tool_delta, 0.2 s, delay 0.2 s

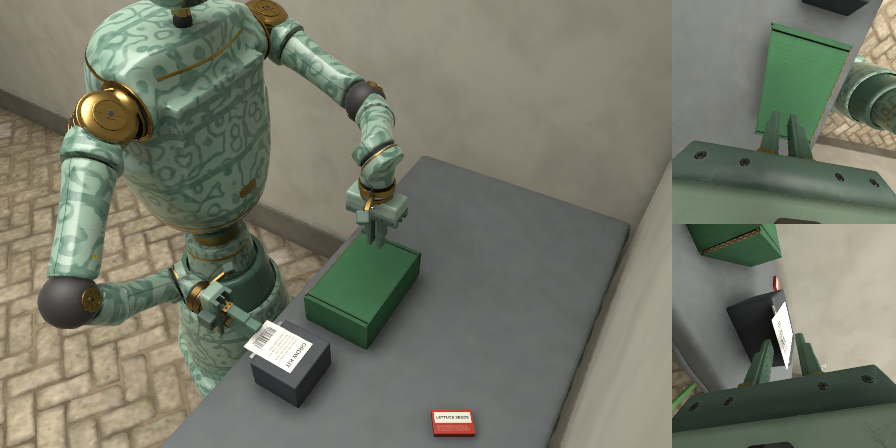R -192 884 638, 84 13 -53, 11 -99 -8, 32. L 56 763 771, 0 100 0, -84 0 54, 12. Base. Camera 1744, -2 68 73, 100 3 0

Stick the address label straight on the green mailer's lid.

R500500502500500500468 L500499500501500500500
